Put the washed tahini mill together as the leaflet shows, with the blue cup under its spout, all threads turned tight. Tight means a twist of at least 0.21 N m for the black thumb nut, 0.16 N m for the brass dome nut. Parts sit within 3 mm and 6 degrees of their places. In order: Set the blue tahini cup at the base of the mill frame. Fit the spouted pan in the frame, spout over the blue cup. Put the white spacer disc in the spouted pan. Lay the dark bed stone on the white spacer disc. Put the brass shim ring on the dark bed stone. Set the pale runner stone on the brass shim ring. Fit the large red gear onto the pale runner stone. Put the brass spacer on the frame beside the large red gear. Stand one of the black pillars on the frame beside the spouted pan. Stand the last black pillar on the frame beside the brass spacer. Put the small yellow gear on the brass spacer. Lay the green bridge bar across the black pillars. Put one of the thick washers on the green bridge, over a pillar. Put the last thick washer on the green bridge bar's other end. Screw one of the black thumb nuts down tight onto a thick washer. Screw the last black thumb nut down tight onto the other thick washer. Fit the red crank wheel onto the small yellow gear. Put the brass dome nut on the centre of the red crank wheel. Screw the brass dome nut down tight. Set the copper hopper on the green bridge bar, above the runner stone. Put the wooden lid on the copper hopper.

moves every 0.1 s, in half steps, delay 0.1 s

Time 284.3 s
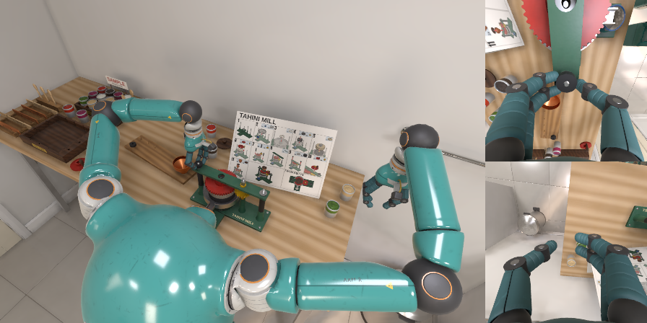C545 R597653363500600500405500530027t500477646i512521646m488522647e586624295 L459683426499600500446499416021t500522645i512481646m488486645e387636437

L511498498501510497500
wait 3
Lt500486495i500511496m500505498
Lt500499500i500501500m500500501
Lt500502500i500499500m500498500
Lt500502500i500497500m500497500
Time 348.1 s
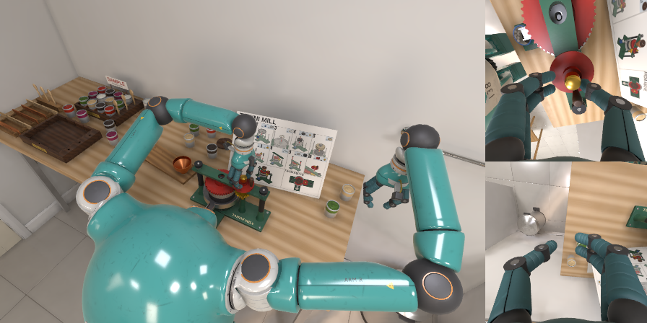C545 R598653363500600500405500530027t500477646i512521646m488522647e587624295 L502678402500600500569500573034t500527646i512476646m488476647e434627432

L487500521500408500500t500498499
L474500508499394498500t500502501
L472500488499390498500t500504501
L484500470500390500500
L498500462498398501500
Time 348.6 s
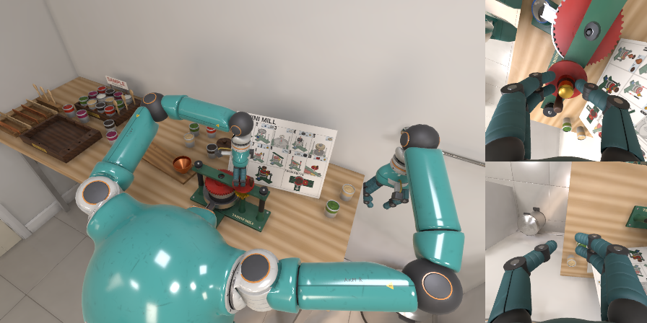C545 R598653363500600500405500530027t500477646i512521646m488522647e587624295 L499678404500600500496500600031t500523645i512476646m488476647e430624432

L504500473498436501500
L500500490500476500500
hold
hold
hold
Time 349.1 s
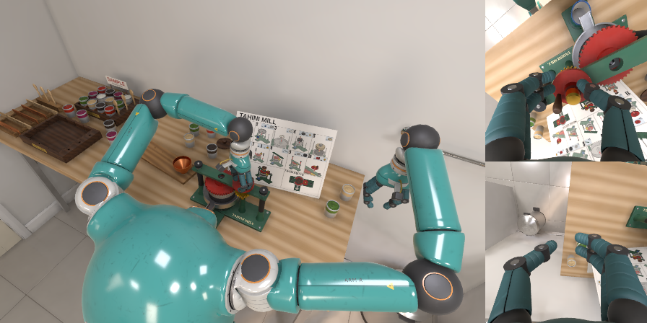C545 R598653363500600500405500530027t500477646i512521646m488522647e587624295 L498678398500600500449500586032t500525645i512476646m488476647e431620430

hold
L513500501
L521500505498506501500
L513500508498530501500
L498500511500556500500
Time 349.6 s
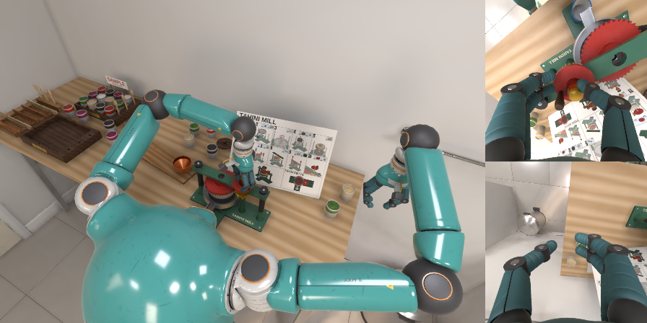C545 R598653363500600500405500530027t500477646i512521646m488522647e587624295 L501678399499600499453500588033t500526645i512476646m488476647e433620430

L497500514501570497500
L501500512501574497500t500498500
L503500508500574500500
L505500504500574500500
L504500499500572500500t500497499
